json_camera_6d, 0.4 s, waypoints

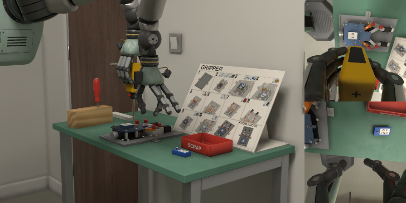R -9 29 1458, 0 99 16, 75 11 -65, 35, tips 0 -27 145, 23 102 129, 0 26 147, -23 102 129. L -67 -82 1604, -2 98 18, 80 -9 59, 36, tips 0 28 145, 23 -24 146, 0 -26 146, -23 -22 146. Base. Camera 414, 0 -99 -17
{"right": {"position": [-0.009, 0.029, 1.458], "rotation": [0.664, -0.121, 0.738, 0.747, 0.112, -0.655], "gripper": 0.035, "thumb": [0.000, -0.027, 0.145], "index": [0.023, 0.102, 0.129], "middle": [0.000, 0.026, 0.147], "ring": [-0.023, 0.102, 0.129]}, "left": {"position": [-0.067, -0.082, 1.604], "rotation": [-0.601, -0.154, 0.784, 0.799, -0.094, 0.594], "gripper": 0.036, "thumb": [0.000, 0.028, 0.145], "index": [0.023, -0.024, 0.146], "middle": [0.000, -0.026, 0.146], "ring": [-0.023, -0.022, 0.146]}, "base": [0.000, 0.000, 0.000]}

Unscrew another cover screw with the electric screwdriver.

{"right": {"position": [-0.010, 0.029, 1.458], "rotation": [0.664, -0.120, 0.738, 0.747, 0.112, -0.655], "gripper": 0.035, "thumb": [0.000, -0.027, 0.145], "index": [0.023, 0.103, 0.129], "middle": [0.000, 0.025, 0.147], "ring": [-0.023, 0.103, 0.129]}, "left": {"position": [-0.056, -0.067, 1.592], "rotation": [-0.602, -0.153, 0.784, 0.798, -0.098, 0.594], "gripper": 0.021, "thumb": [0.000, 0.000, 0.134], "index": [0.023, -0.009, 0.142], "middle": [0.000, -0.010, 0.141], "ring": [-0.023, -0.009, 0.143]}, "base": [0.000, 0.000, 0.000]}
